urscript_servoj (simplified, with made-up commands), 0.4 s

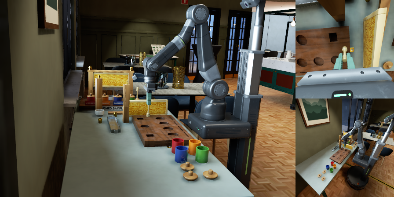R joints -2 26 106 0 48 3, 443 -54 113, 0 0 -100, -2 -100 0, 13. Torso joints 448. Base. Camera 820 1559 503, -22 -95 -22, -98 21 4
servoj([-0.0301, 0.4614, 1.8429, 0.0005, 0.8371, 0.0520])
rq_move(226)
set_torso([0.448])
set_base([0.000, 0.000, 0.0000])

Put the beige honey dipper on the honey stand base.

servoj([-0.0299, 0.4631, 1.8406, 0.0015, 0.8407, 0.0513])
rq_move(186)
set_base([0.000, 0.000, 0.0001])
